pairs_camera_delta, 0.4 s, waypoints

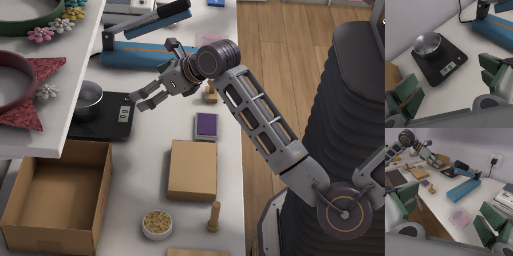R 177 -440 1519, -65 72 -24, -63 -35 69, 112. L -103 -96 1279, -68 22 70, 48 -59 65, 112. Camera 963, 6 -71 -70

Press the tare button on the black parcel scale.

done
